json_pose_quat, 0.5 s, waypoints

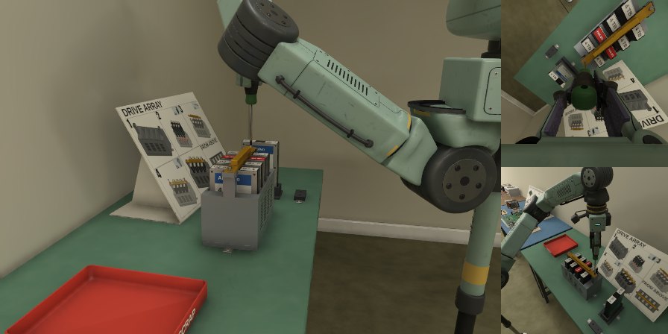R 597 -267 331, 1 -6 -100, 64 77 -4, 31. Base. Camera 406 682 385, 19 -95 -27, -98 -20 1
{"arm": {"position": [0.597, -0.267, 0.331], "rotation": [0.015, 0.339, 0.940, -0.027], "gripper": 0.031}, "base": [0.000, 0.000, 0.000]}

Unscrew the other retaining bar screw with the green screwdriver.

{"arm": {"position": [0.598, -0.263, 0.329], "rotation": [-0.003, -0.262, 0.965, -0.029], "gripper": 0.001}}
